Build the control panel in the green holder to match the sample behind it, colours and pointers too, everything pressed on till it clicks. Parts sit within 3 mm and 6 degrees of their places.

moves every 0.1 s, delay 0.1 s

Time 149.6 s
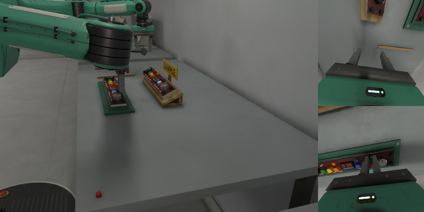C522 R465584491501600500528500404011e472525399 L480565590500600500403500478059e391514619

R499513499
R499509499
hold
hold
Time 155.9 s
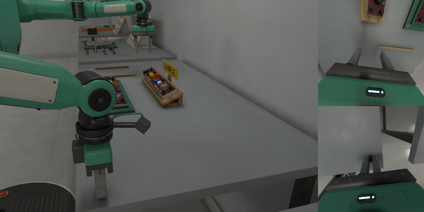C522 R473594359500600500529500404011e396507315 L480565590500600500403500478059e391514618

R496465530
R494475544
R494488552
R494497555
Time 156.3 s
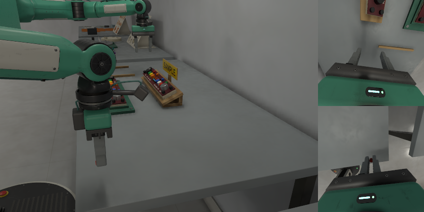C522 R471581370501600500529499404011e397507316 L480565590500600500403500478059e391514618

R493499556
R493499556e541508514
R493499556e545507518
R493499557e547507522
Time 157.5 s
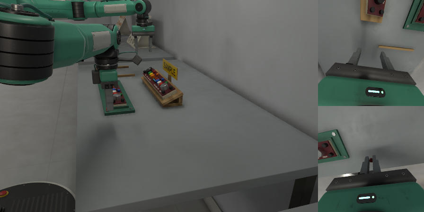C522 R463580441500600500528500404011e451518349 L480565590500600500403500478059e391514619

R493499555
R493499555
R493499554
R493499554e521504558
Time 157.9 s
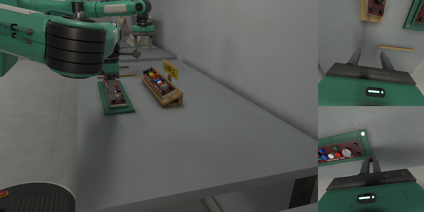C522 R460580465500600500528500404011e465522372 L480565590500600500403500478059e391514619

R493499555e518501557
R494499555
R494499554
R493499555
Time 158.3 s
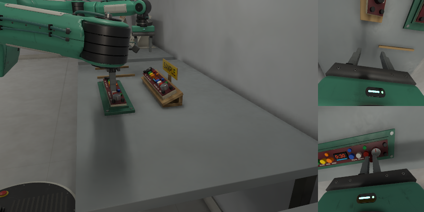C522 R458580488500600500528500404011e472523396 L480565591500600500403500478059e391514619

R493499555
R493499554
R494499554
R494499553
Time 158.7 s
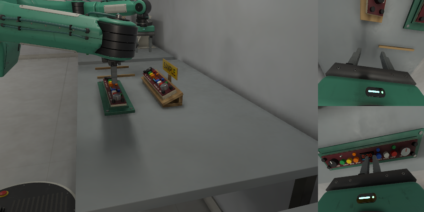C522 R455580512500600499528499404011e473524421 L480565591500600500403500478059e391514619

R494499550
R495499540
R497499528
R499499513
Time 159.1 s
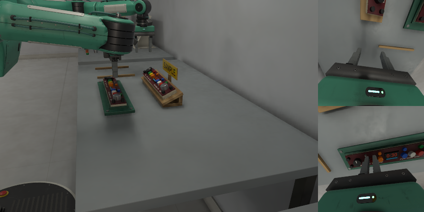C522 R452580533500600499528499404011e470525442 L480565591500600500403500478059e391514619

hold
hold
hold
R499499499
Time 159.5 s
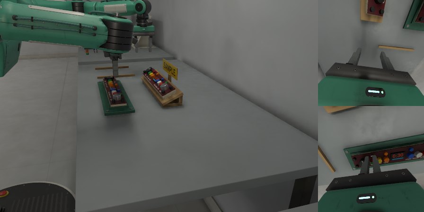C522 R452580537500600500528500404011e469525445 L480565590500600500403500478059e391514619

hold
R499499498
R499500497
hold
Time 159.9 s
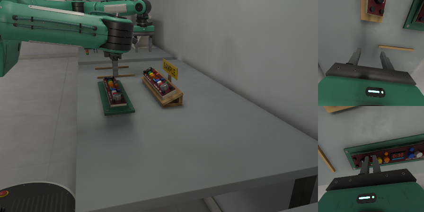C522 R452580537500600500528500404011e469525445 L480565591500600500403500478059e391514619

hold
hold
R499504500
R500510500
R500513500
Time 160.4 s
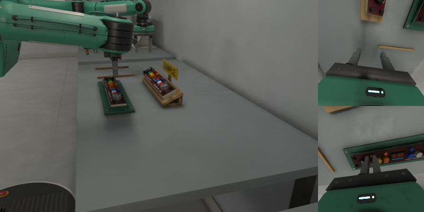C522 R452581536500600500528500404011e469525445 L480565591500600500403500478059e391514619

R500512499
R499513499
R499513499
R499508499
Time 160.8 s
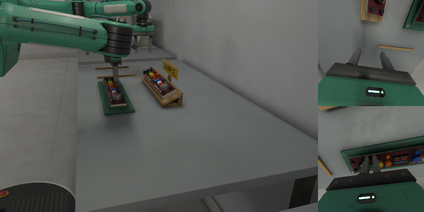C522 R452587537500600500528500404011e468528445 L480565591500600500403500478059e391514619

R499506499
hold
hold
R499502499
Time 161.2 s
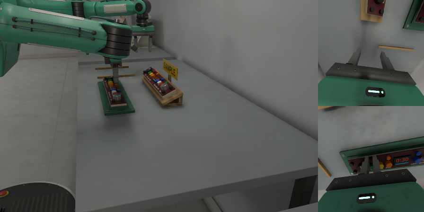C522 R452588537500600500528500404011e468529445 L480565590500600500403500478059e391514619

R499499499500500499514
R499499499500500499506
hold
hold
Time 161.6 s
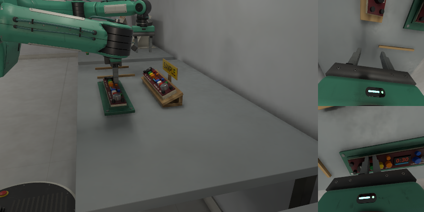C522 R452588537501600500528500404011e468528445 L480565591500600500403500478059e391514619

hold
hold
R500496499
R500483499
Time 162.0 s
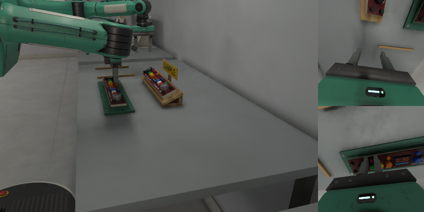C522 R452588537501600500528500404017e468528445 L480565591500600500403500478059e391514619

R500471497
R500475487
R502486475500500500540
R505490462500501501540
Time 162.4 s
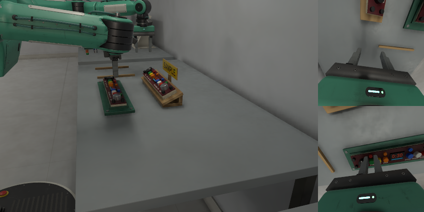C522 R452580535501600500528500404017e469524443 L480565591500600500403500478059e391514619

R507488453500501501540
R507487448500500500520
R506487447
R506487447
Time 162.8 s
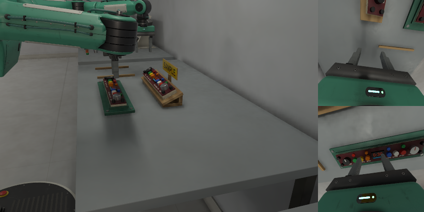C522 R455575517501600501527500404060e473522425 L480565590500600500403500478059e391514619

R507487446
R507487446
R507487447
R507487447
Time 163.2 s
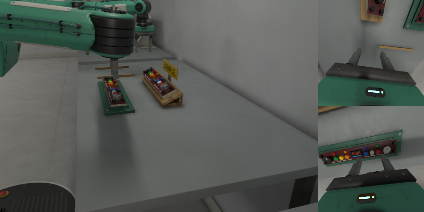C522 R458570494501600501528500404060e474519402 L480565591500600500403500478059e391514619

R507487446e487490447
R507487446e484488448
R506487446
R506487448
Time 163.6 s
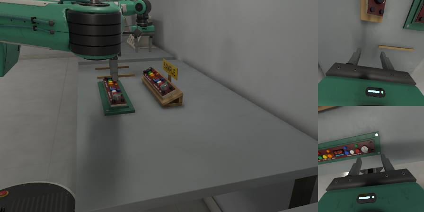C522 R462565472501600501528500404060e469515379 L480565590500600500403500478059e391514619

R506487452
R505490461
R503494472
R502497486
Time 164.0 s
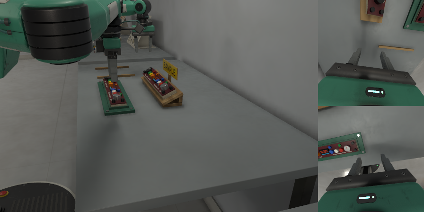C522 R465560452501600501528500404060e459513359 L480565590500600500403500478059e391514619

hold
R499499500
hold
hold
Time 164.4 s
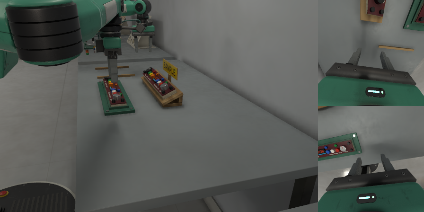C522 R466559448501600500528500404060e457513356 L480565590500600500403500478059e391514619

hold
hold
hold
hold
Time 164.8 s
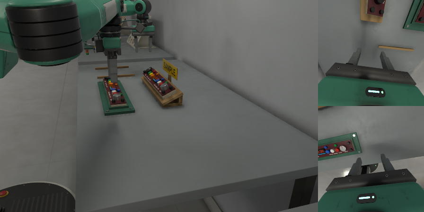C522 R465559448501600500528500404060e457513356 L480565590500600500403500478059e391514619

hold
hold
hold
hold
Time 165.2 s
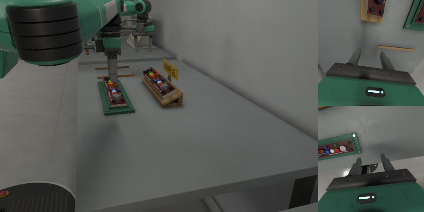C522 R465559448501600500528500404060e457513356 L480565590500600500403500478059e391514619

done
